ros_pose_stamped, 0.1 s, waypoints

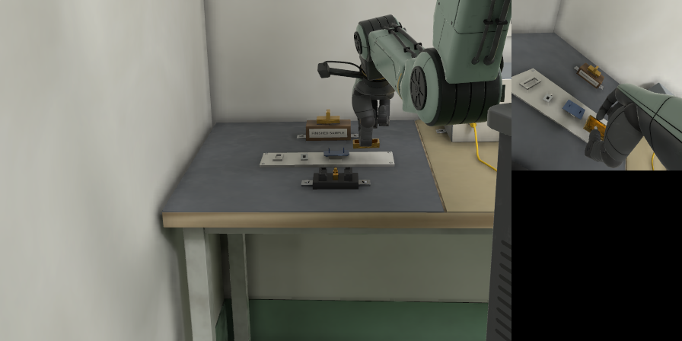R 679 -124 863, 1 0 -100, 91 -42 0, 12, tips 22 34 129, 24 77 131, 8 52 77, -13 49 70. Camera -588 501 1300, 90 -28 -33, -31 -95 -5
pose: {position: {x: 0.6792, y: -0.1237, z: 0.8634}, orientation: {x: 0.844, y: 0.537, z: 0.003, w: 0.000}}
gripper: {position: 0.0119}
thumb: {thumb_x: 0.0225, thumb_y: 0.0337, thumb_z: 0.1290}
index: {index_x: 0.0235, index_y: 0.0769, index_z: 0.1313}
middle: {middle_x: 0.0080, middle_y: 0.0524, middle_z: 0.0775}
ring: {ring_x: -0.0132, ring_y: 0.0493, ring_z: 0.0701}

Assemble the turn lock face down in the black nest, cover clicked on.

pose: {position: {x: 0.6211, y: -0.0512, z: 0.8652}, orientation: {x: 0.843, y: 0.537, z: 0.002, w: -0.001}}
gripper: {position: 0.0000}
thumb: {thumb_x: 0.0224, thumb_y: 0.0389, thumb_z: 0.1264}
index: {index_x: 0.0246, index_y: 0.0704, index_z: 0.1285}
middle: {middle_x: 0.0081, middle_y: 0.0546, middle_z: 0.0751}
ring: {ring_x: -0.0137, ring_y: 0.0510, ring_z: 0.0675}
